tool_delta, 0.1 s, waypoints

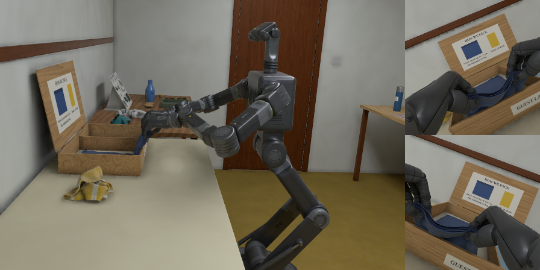R -257 468 1956, -48 78 -40, -83 -55 -8, 0, tips 17 39 125, 22 54 127, 2 49 126, -12 47 122, -27 49 109. L -232 459 1828, -50 81 30, 85 52 1, 1, tips 14 -35 125, 21 -51 126, 3 -51 127, -13 -47 122, -28 -49 109. Base. Camera 1447, 1 24 97, 100 -5 0

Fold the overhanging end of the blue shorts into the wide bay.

R503512493522500512500t505543474i497472487m504486492l500500500 L498484500479495490499t507453474i497526487m503516490r500500500l500499500 B500500500
